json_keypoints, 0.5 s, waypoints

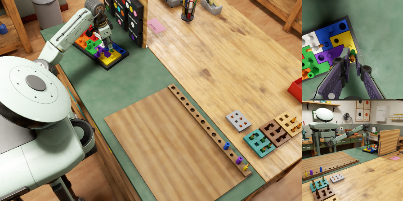R 573 453 1036, 20 -2 -98, -3 -100 1, 12. Base. Camera 163 -593 2079, 33 49 -81, 86 -50 4
{"arm": {"points": [549.5, 454.5, 1153.8, 573.6, 468.6, 1036.0, 572.6, 436.9, 1036.3]}, "base": [0.0, 0.0, 0.000]}

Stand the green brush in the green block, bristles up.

{"arm": {"points": [504.6, 606.6, 1137.0, 523.5, 626.7, 1019.5, 531.2, 600.9, 1019.4]}, "base": [0.0, 0.2, 0.000]}
